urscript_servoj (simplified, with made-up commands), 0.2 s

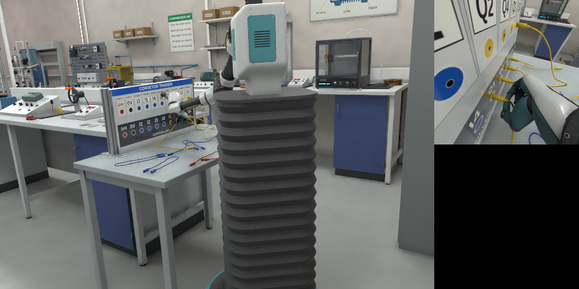R joints 10 43 54 -4 -65 134, 341 -745 861, 38 -32 -87, -65 -76 -1, 0, tips 18 39 105, 19 53 107, 7 45 63, -10 43 56, -22 41 51. Torso joints 432. Base. Camera 236 1343 1256, -6 -97 -25, -100 8 -6
servoj([0.1707, 0.7532, 0.9347, -0.0707, -1.1342, 2.3366])
rq_move(255)
set_thumb([0.018, 0.039, 0.105])
set_index([0.019, 0.053, 0.107])
set_middle([0.007, 0.045, 0.063])
set_ring([-0.010, 0.043, 0.056])
set_little([-0.022, 0.041, 0.051])
set_torso([0.432])
set_base([0.000, 0.000, 0.0000])

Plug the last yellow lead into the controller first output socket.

servoj([0.1721, 0.7540, 0.9366, -0.0720, -1.1353, 2.3342])
set_thumb([0.018, 0.034, 0.106])
set_index([0.018, 0.059, 0.106])
set_middle([0.007, 0.043, 0.069])
set_ring([-0.010, 0.041, 0.063])
set_little([-0.021, 0.039, 0.058])
set_base([0.000, 0.000, 0.0005])
